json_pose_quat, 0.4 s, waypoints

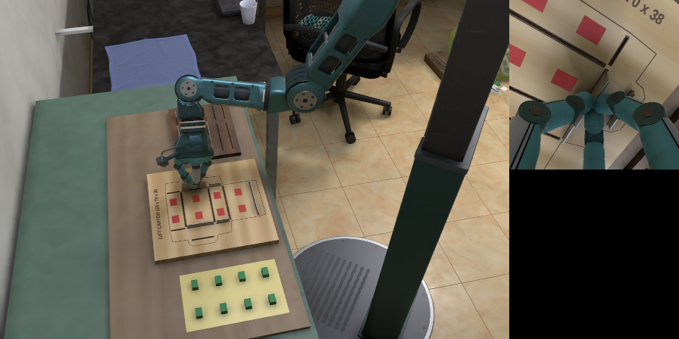R 423 246 55, 7 5 -100, 64 -77 0, 0, tips 0 -9 153, 6 3 152, -5 3 151. Base. Camera -134 980 1016, 33 -62 -71, -89 -46 0
{"arm": {"position": [0.423, 0.246, 0.055], "rotation": [0.014, -0.940, -0.339, -0.042], "gripper": 0.000, "thumb": [0.000, -0.009, 0.153], "index": [0.006, 0.003, 0.152], "middle": [-0.005, 0.003, 0.151]}, "base": [0.000, 0.000, 0.000]}

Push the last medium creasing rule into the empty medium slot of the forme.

{"arm": {"position": [0.423, 0.246, 0.047], "rotation": [0.004, -0.941, -0.339, -0.012], "gripper": 0.019, "thumb": [-0.001, 0.014, 0.139], "index": [-0.015, -0.012, 0.134], "middle": [0.017, -0.013, 0.131]}}
